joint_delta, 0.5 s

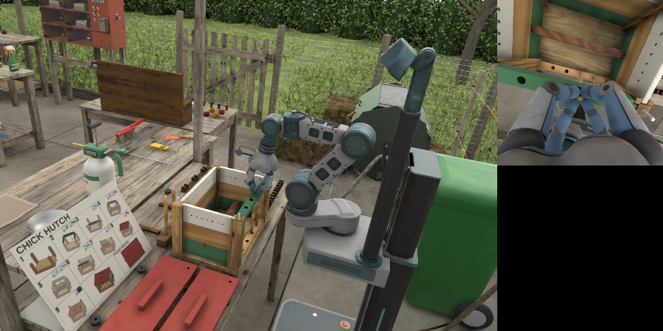R joints -30 36 -41 141 -7 73 121, 378 84 245, 12 2 -99, -50 -86 -8, 9, tips 0 -14 156, 14 0 157, 0 14 156, -14 0 156. Torso joints 584. Base. Camera 57 1245 950, 26 -85 -45, -94 -33 8

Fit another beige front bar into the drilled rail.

R500500500501501499499522t500490501i511500500m500513501r489500501 B500500500
